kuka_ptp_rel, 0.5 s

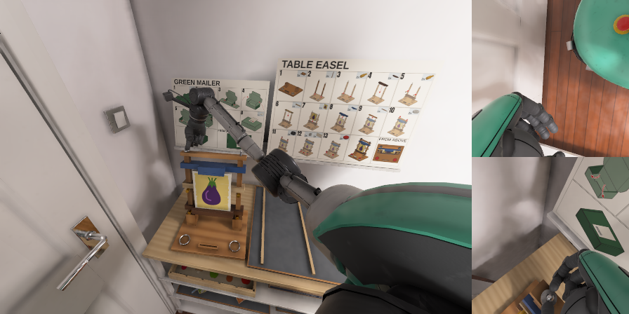R joints 67 23 -27 62 44 -99 44, 620 -213 1141, -25 43 -87, 86 -31 -40, 8, tips 18 31 107, 18 61 108, 7 45 65, -10 42 57, -22 41 52. L joints -12 9 5 34 -2 -26 -4, 4 360 482, -68 16 -72, -73 -9 67, 25, tips 15 -27 124, 21 -67 126, 4 -66 125, -12 -68 122, -27 -70 109. Torso joints 370. Base. Head -36 31. Camera 84 -53 1450, 68 -50 -53, -59 -81 1

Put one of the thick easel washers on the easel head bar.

R: GRIP(11.8)
R: SET_thumb({thumb_x 0.8, thumb_y -5.2, thumb_z 1.6})
R: SET_index({index_x -0.9, index_y 8.2, index_z 2.4})
L: GRIP(25.2)
